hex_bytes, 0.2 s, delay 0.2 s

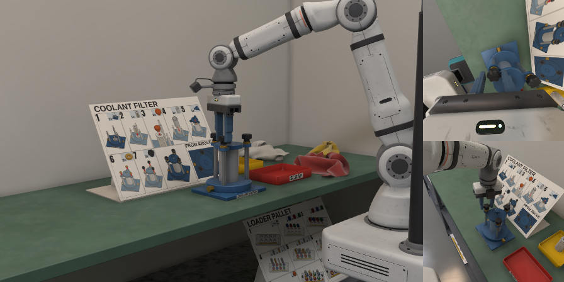R 33 228 1499, 0 100 -1, -51 1 86, 36. Camera 401, 0 16 99, 100 1 0

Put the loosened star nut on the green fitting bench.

8007FA8097F480026FD79
